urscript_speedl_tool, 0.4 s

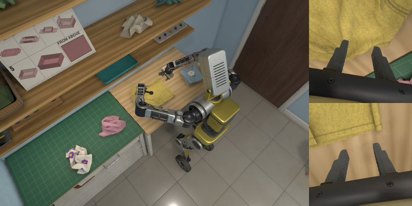R 58 1437 1103, -21 96 20, -62 -29 73, 44. L -154 1445 877, -9 99 9, -29 6 -95, 43. Base. Camera 2303, -2 86 50, 100 3 0

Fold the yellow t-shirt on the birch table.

speedl(in_tool([0.001, -0.075, -0.044, 0.18, -0.02, 0.00]), a=5) # right
rq_move(152) # right
speedl(in_tool([0.094, 0.015, -0.031, -0.05, 0.05, -0.58]), a=5) # left
rq_move(146) # left
set_base([0.000, 0.000, 0.000])
